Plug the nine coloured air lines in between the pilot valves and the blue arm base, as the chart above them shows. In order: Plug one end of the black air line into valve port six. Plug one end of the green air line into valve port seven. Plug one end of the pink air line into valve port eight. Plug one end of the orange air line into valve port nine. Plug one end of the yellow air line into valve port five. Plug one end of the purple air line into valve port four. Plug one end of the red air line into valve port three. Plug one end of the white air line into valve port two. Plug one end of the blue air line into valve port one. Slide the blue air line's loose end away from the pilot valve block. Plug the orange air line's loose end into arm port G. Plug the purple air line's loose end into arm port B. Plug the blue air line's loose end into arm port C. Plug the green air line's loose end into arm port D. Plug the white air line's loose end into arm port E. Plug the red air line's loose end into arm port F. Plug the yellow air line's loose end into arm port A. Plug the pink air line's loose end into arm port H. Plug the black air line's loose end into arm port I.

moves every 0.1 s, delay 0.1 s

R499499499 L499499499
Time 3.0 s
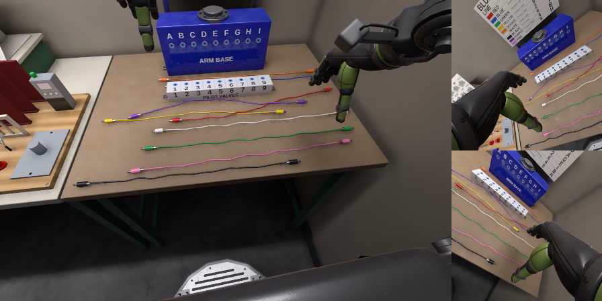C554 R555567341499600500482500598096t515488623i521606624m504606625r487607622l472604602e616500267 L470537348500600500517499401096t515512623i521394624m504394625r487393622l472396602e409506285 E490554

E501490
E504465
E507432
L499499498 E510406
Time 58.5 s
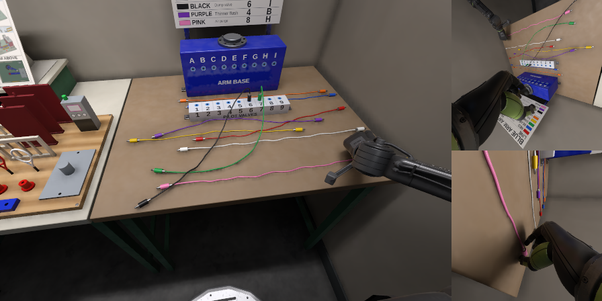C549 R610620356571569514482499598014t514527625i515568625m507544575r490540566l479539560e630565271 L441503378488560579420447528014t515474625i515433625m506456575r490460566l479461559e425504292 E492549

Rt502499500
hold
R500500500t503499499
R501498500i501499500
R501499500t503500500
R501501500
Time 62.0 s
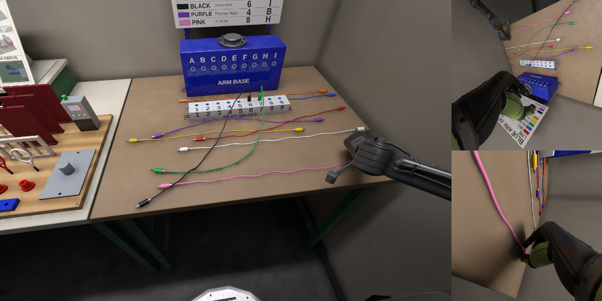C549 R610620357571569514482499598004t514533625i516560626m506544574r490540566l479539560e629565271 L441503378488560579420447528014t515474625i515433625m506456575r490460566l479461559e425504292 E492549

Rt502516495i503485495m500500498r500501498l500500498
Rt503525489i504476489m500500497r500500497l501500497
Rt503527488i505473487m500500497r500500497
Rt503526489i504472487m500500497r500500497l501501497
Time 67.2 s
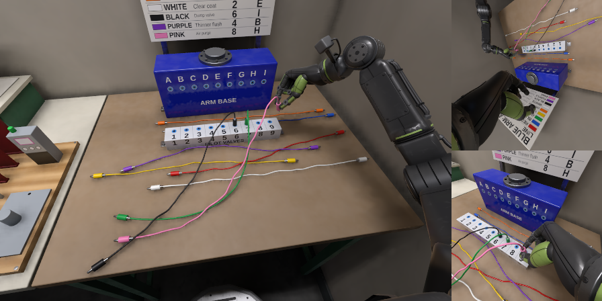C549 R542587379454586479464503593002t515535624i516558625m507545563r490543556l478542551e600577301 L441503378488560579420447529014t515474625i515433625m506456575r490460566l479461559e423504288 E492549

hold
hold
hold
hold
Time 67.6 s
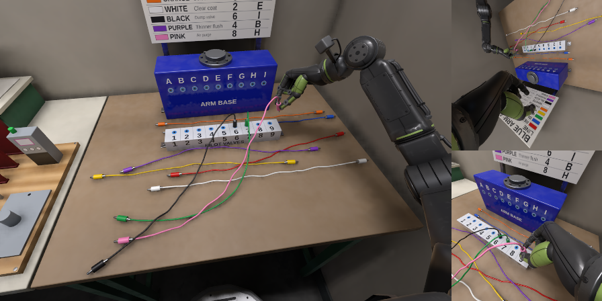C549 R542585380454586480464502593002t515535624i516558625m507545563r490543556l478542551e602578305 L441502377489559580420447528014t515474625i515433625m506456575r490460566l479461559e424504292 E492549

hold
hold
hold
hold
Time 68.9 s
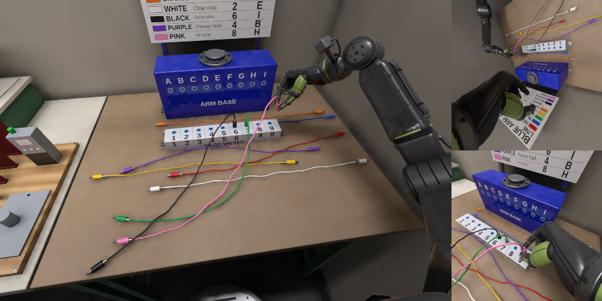C549 R542586380453586480464502593002t515535624i516558625m507545563r490543556l478542551e601578305 L441503378488560579420447528014t515474625i515433625m506456575r490460566l479461559e425504292 E492549

R479511508496499511500
R478514508497499512500
R481516507497499510500
R488517504498499507500
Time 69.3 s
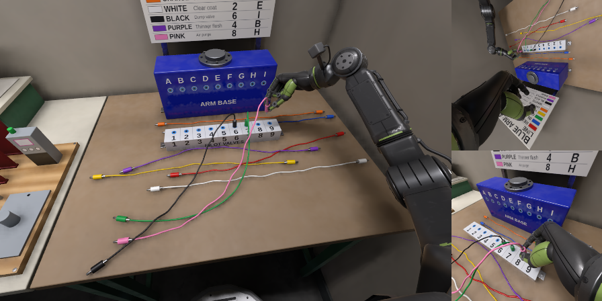C549 R534591383441577475461501592002t515535624i516558625m507545563r490543556l478542551e595582306 L441503378488560579420447528014t515474625i515433625m506456575r490460566l479461559e425504291 E492549

R493516501
R497511499500500501500
R499506499
hold
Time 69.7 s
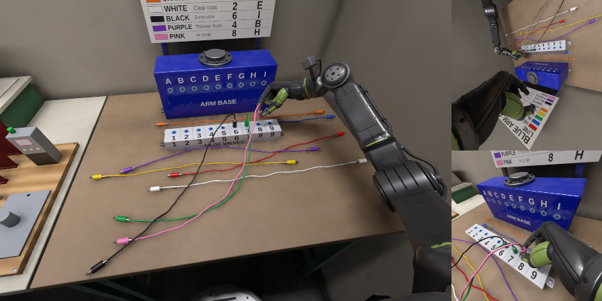C549 R530597385437572472460500592002t515535624i516558625m507545563r490543556l478542551e591586306 L441503378488560579420447528014t515474625i515433625m506456575r490460566l479461559e425504291 E492549

hold
hold
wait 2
R500499498
hold
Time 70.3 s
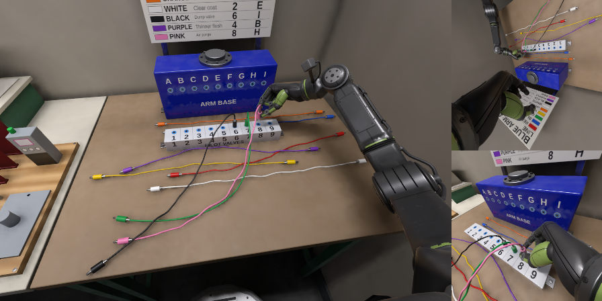C549 R530598385437572472460500592002t515535624i516558625m507545563r490543556l478542551e591586306 L441503378488560579420447528014t515474625i515433625m506456575r490460566l479461559e425504291 E492549

hold
hold
hold
R500502498499500500500
R500505498498500501500
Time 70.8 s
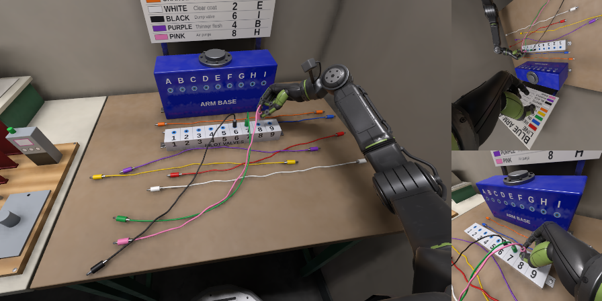C549 R531599385437572472461500592002t515535624i516558625m507545563r490543556l478542551e592586306 L441503378488560579420447528014t515474625i515433625m506456575r490460566l479461559e425504291 E492549

R500506498
R500505499
R500504499
R499503499
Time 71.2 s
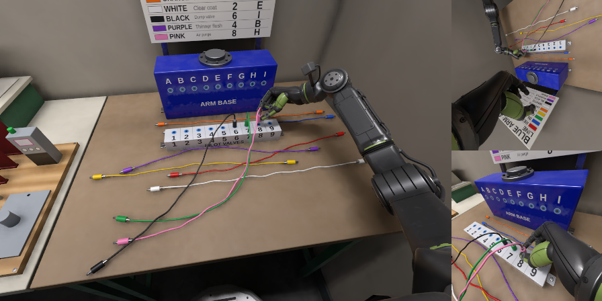C549 R531601385436571471460502592002t515535624i516558625m507545563r490543556l478542551e591587306 L441503378488560579420447528014t515474625i515433625m506456575r490460566l479461559e425504291 E492549

R499503498
R499504498
R500503498
Rt500514495i502487495
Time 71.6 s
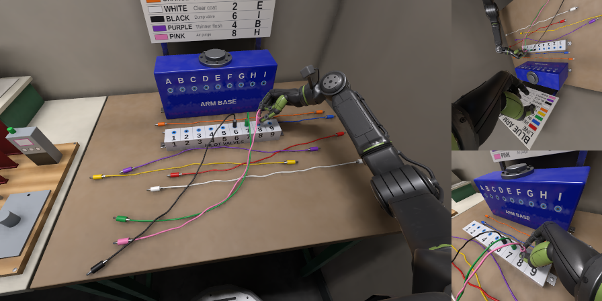C549 R531603385436571471461502592002t515535624i516558625m507545563r490543556l478542551e591588305 L441503378488560579420447528014t515474625i515433625m506456575r490460566l479461559e425504291 E492549

Rt501517494i503484494
Rt501520493i503482493
R499503498t502523491i504478490
R499508498t503526489i505475488
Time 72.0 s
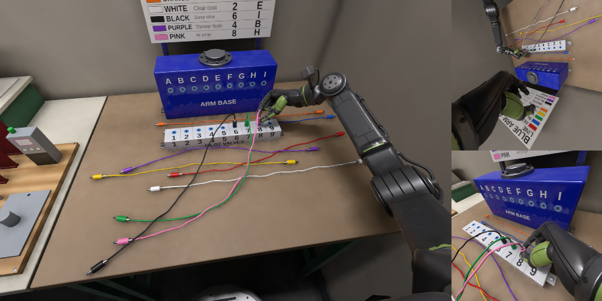C549 R531603385436571471461501592001t515535624i516558625m507545563r490543556l478542551e591588305 L441503378488560579420447528014t515474625i515433625m506456575r490460566l479461559e425504292 E492549

R499514497t503527489i505474488
R499515497
R500516496
R500516495
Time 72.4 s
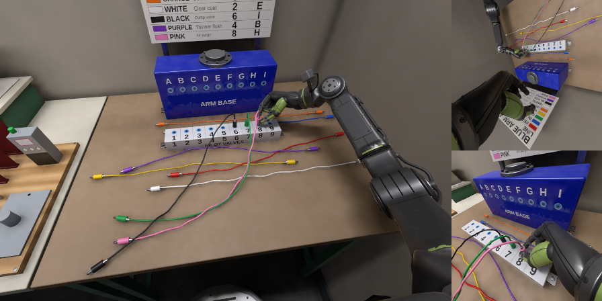C549 R531605385435571472461500592000t517536624i516557625m507545563r490543556l478542551e591589305 L441503378488560579420447528014t515474625i515433625m506456575r490460566l479461559e425504292 E492549

R499513495t500524489i505474487
R499513493t501525489i505474488
R497512492
R496511492
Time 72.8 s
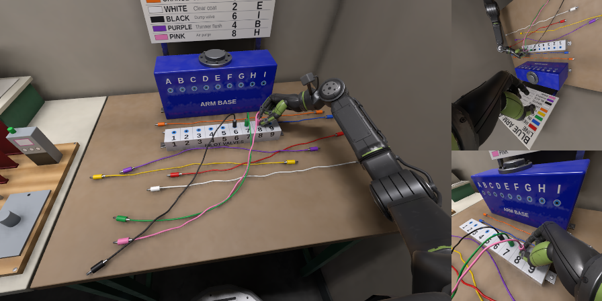C549 R532607385435571473461500592000t518538624i516558625m507545563r490543556l478542551e591590304 L441503378488560579420447528014t515474625i515433625m506456575r490460566l479461559e425504292 E492549

R495512493
R495512495
R496510496
R496501498
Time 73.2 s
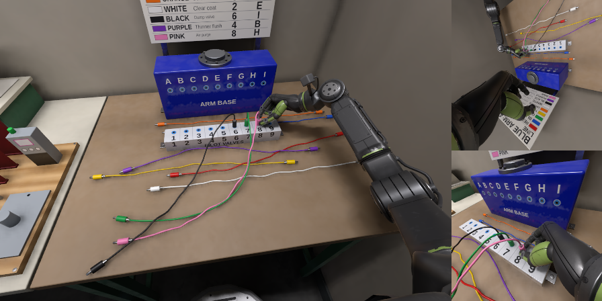C549 R531607385435571473462500592000t518538624i516558625m507545563r490543556l478542551e591590304 L441503378488560579420447528014t515474625i515433625m506456575r490460566l479461559e425504292 E492549

R497492501498499498500
R497491501
R497492500
Rt503526488i505475488
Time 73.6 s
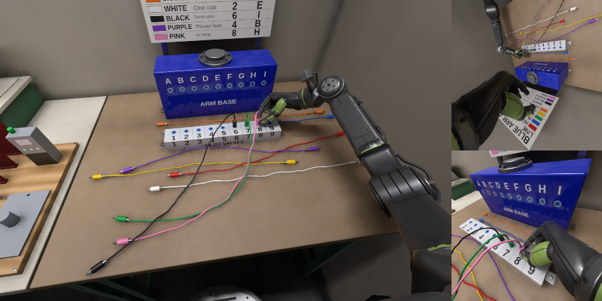C549 R531606385436571470461503592000t516537624i516557625m507545563r490543556l478542551e590589305 L441503378488560579420447529014t515474625i515433625m506456575r490460566l479461559e425504291 E492549

Rt504519492i504482491
Rt504513495i503487494m500500501r499500501l501499501
R495500496t502501501i500499500m500498511r500497510l501497508
R495502496t502498501i499501500m500499507r500498506l501498505
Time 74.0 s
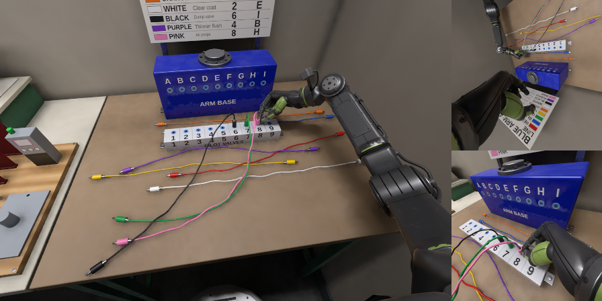C549 R531605385436571471461502592000t513543622i517552624m507545563r490543556l478542551e590588305 L441502378488560579420447528014t515474625i515433625m506456575r490460566l479461559e424504291 E492549

R495502496t501498500i498501500m500500504r500500502l500500502
Rt500497500i499502500m500501496l500501498
Rt501495500i500503500m500501497
Rt501493501i499505500m500500498r500500498l500500499
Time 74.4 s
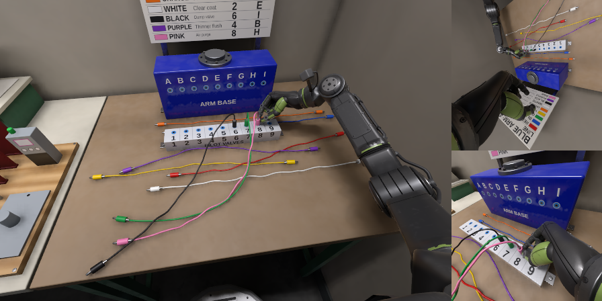C549 R531605385436571471461502592000t513542622i516555624m507544569r490542561l478540555e590589305 L441502378488560579420447528014t515474625i515433625m506456575r490460566l479461559e424504291 E492549

Rt502485502i499512501m500500502r500499501l500500501
R497500497t503483502i499514501m500498504r500498503
Rt503486502i499508501m500499505l500500503
Rt501496501r500499503l500500502
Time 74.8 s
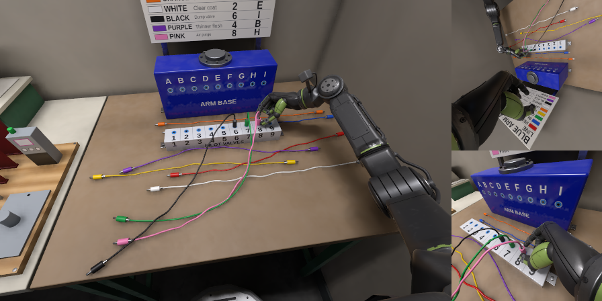C549 R531606385436571471461502592011t514528624i515566625m507544569r490541561l478540555e590589305 L441503378488560579420447528014t515474625i515433625m506456575r490460566l479461559e425504291 E492549

Rt500502500i500498500m500500502r500500502
R501498499m499500502r500500502l500500502
R503494500i500499500r500500502
R506488502
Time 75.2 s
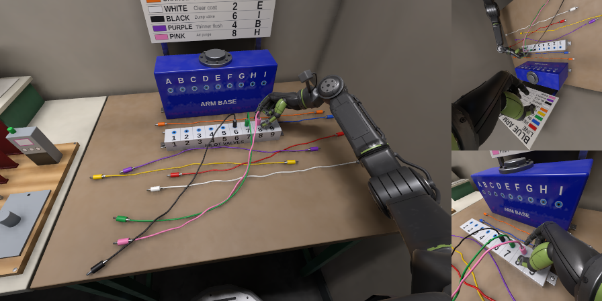C549 R531606385436571471461502592015t515525624i515568625m507543573r490540564l478540557e590589305 L441503378488560579420447528014t515474625i515433625m506456575r490460566l479461559e425504291 E492549

R511481505l501499501
R517476507500500498500
R522478509502501495500
R526485511503502491500
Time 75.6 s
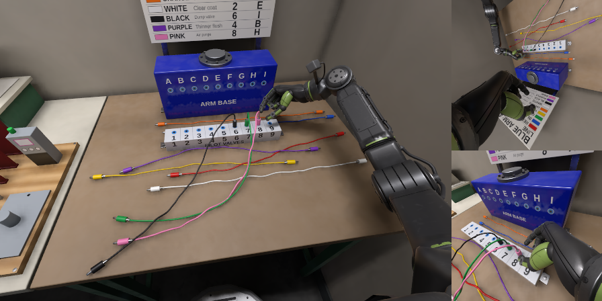C549 R536599387437572471461502592015t515526624i515568625m506543574r490540566l479540559e591585307 L441503378488560579420447528014t515474625i515433625m506456575r490460566l479461559e425504291 E492549

R529494512504503487500
R531499514505505483500
R532502514505505482500
R532502514506505482500
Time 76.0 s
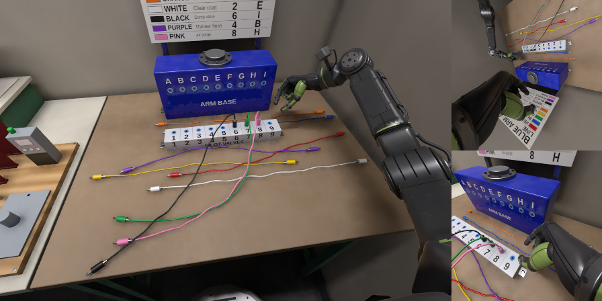C549 R548597393449583478466504594015t515526624i515568625m506543574r490540566l479539559e594577310 L441503378488560579420447528014t515474625i515433625m506456575r490460566l479461559e425504291 E492549

R532503514506504481500
R532503514506504481500
R531503514505505482500
R532503514506505482500
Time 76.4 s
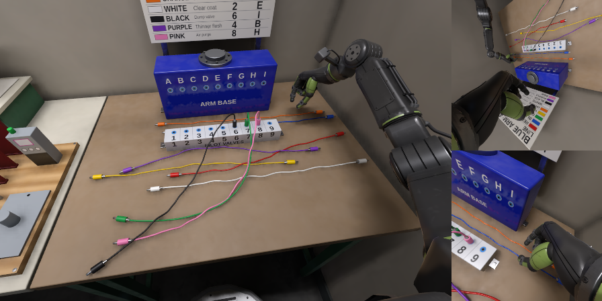C549 R563599400473595488473505596015t515526624i515568625m506543574r490540566l479539559e595572311 L441503378488560579420447528014t515474625i515433625m506456575r490460566l479461559e425504291 E492549

R531503514506504481500e501489502
R531504513506504481500
R531504513506505482500
R529506513505505483500
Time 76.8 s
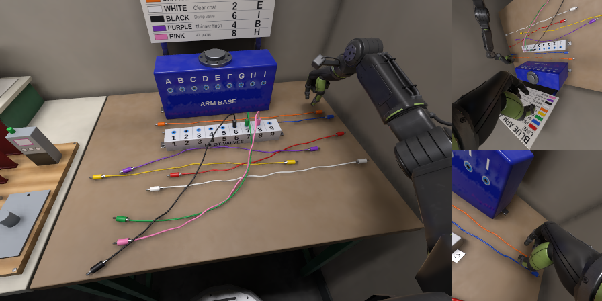C549 R578601407498600497481503598015t515526624i515568625m506543574r490540566l479539559e595568312 L441503378488560579420447528014t515474625i515433625m506456575r490460566l479461559e425504291 E492549

R522509511504503486500
R515514507503502490500
R508515502502501495500
R502512500
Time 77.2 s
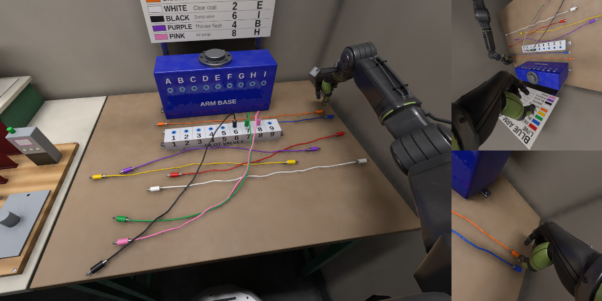C549 R590606412519598502487501599015t515526624i515568625m506543574r490540566l479539559e594568313 L441502378488560579420447528014t515474625i515433625m506456575r490460566l479461559e425504291 E492549

R500505499
hold
hold
hold
R498501498501500495500
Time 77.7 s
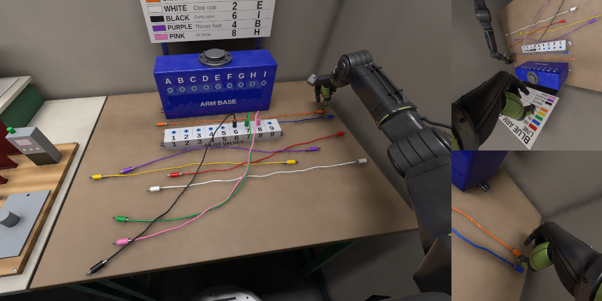C549 R590610413520598503487500599015t515526624i515568625m506543574r490540566l479539559e593569313 L441502378488560579420447528014t515474625i515433625m506456575r490460566l479461559e425504291 E492549

R497503498502501490500
R496506497502501486500
R495507497502501483500
R494509497502500481500
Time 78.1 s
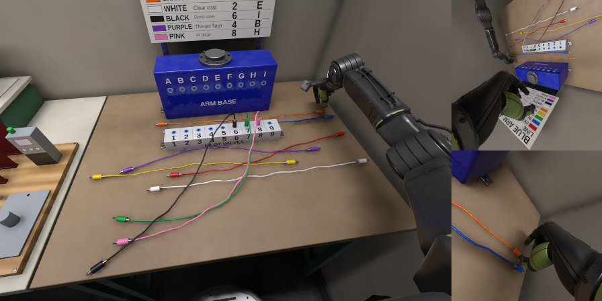C549 R590611413532595504488500599015t515526624i515568625m506543574r490540566l479539559e593571312 L441502378488560579420447528014t515474625i515433625m506456575r490460566l479461559e425504291 E492549

R495510497503500481500
R496512498503500482500
R497512499502500484500
R498510499501500490500
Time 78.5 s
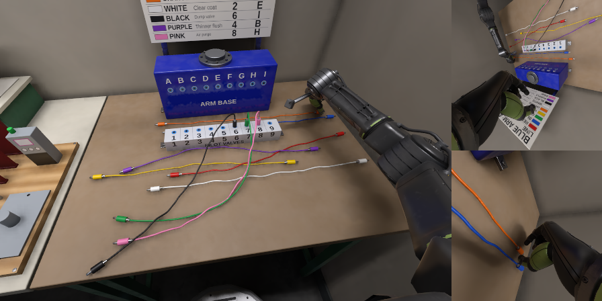C549 R590616412556582507489499599015t515526624i515568625m506543574r490540566l479539559e591574312 L441503378488560579420447528014t515474625i515433625m506456575r490460566l479461559e425504291 E492549

R499507498
R499503498500500499500
hold
Ri500499500
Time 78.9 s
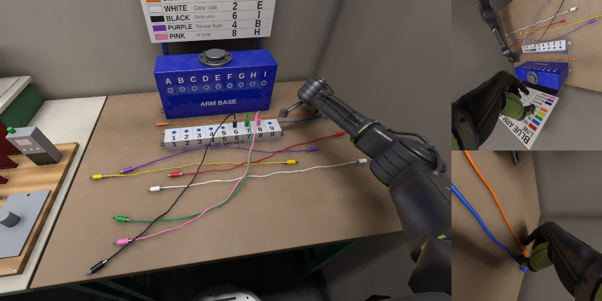C549 R590619412564577508489499599014t515526624i515568625m506543574r490540566l479539559e589576313 L441503378488560579420447528014t515474625i515433625m506456575r490460566l479461559e425504291 E492549

hold
Rt500504500i500494500
hold
Ri501494500
Rt501504500i501492499
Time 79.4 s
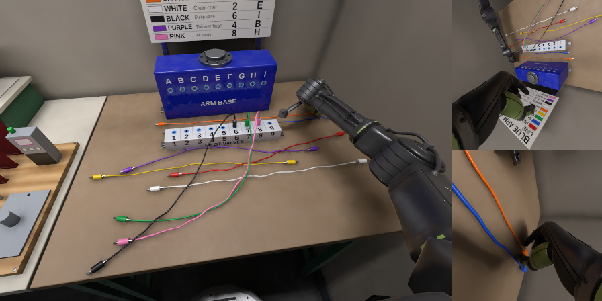C549 R589619412564576508488499599010t515529624i515566626m506543574r490540566l479539559e588576313 L441503378488560579420447528014t515474625i515433625m506456575r490460566l479461559e425504291 E492549

hold
Rt500503500i501493499
Rt500503500i501494500
Rt500504500
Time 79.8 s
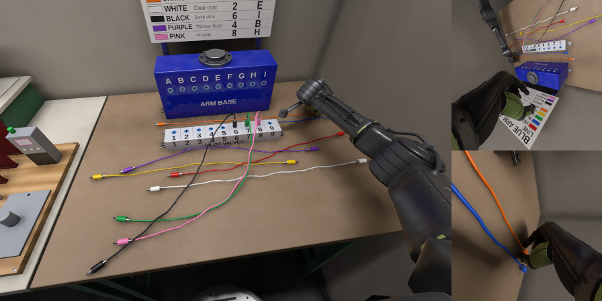C549 R589619412564576508488499599004t515533624i515560626m506543574r490540566l479539559e588576313 L441503378488560579420447528014t515474625i515433625m506456575r490460566l479461559e425504292 E492549

Rt500499500i500498499
Rt501509497i502489496m500500499r500501499l500500499
Rt502520493i504479491m501500497r500500497l500500497
Rt503528488i505473487
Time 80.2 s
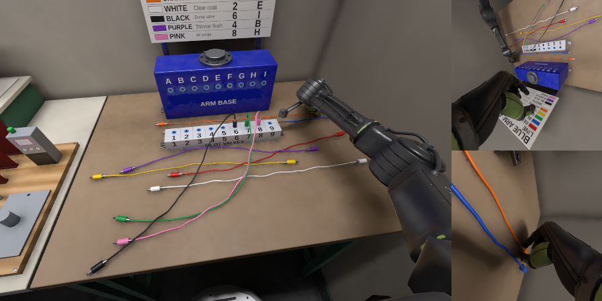C549 R589619412564576508488499599002t515534624i516558625m506543574r490540565l479539559e588576313 L441503378488560579420447528014t515474625i515433625m506456575r490460566l479461559e425504291 E492549

Rt503526489m500500497r500500497
Ri505472487m500500497r500500497l501501498
Rm500500497l501501498
Rm500500497r500500497l501501498
